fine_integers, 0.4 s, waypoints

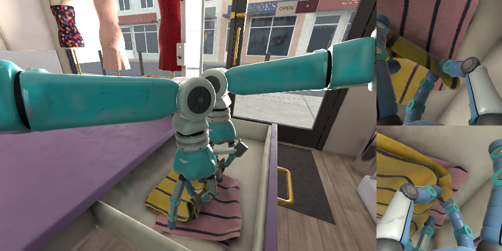R 494 -178 755, -14 -8 -99, -81 -56 16, 0, tips 0 -6 120, 75 0 122, 0 6 120, -83 0 119. L 398 -91 755, -12 -8 -99, -81 -56 15, 0, tips 0 7 121, 76 0 122, 0 -6 120, -75 0 122. Base. Head -12 26. Camera 167 -19 1044, 88 -19 -44, -21 -98 0
49427,-17787,75492,26562,-13909,-1302,0,0,-558,12022,7537,0,12163,0,646,12014,-8256,0,11911,39801,-9101,75522,26631,-13985,-1054,0,0,712,12065,7554,0,12169,0,-577,12019,-7518,0,12167,0,0,0,-2082,4540

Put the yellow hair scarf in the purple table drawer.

47982,-19744,73282,25897,-13593,-1704,0,0,1225,10690,7545,0,12156,0,-1957,9884,-8421,0,11739,38245,-11089,73221,25988,-13650,-1561,0,0,-1157,10700,7671,0,12145,0,2039,9798,-7585,0,12162,-17,-3,5,-2096,4537
